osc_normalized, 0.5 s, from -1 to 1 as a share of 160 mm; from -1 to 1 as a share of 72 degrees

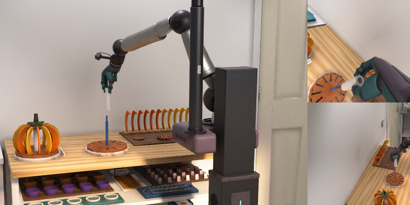R 506 354 298, 0 0 -100, 99 17 0, 20, tips 15 28 124, 24 63 125, 6 64 125, -10 43 56, -22 42 50. Base. Camera -1805 968 637, 93 -34 -17, -34 -94 0

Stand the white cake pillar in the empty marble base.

[-0.006, 0.021, -0.029, 0.000, 0.000, 0.000, 0.88, 0.000, 0.000, 0.000, 0.000, 0.000, 0.000, 0.000, 0.000, 0.000, 0.000, 0.000, 0.000, 0.000, 0.000, 0.000, 0.000, 0.000, 0.000]
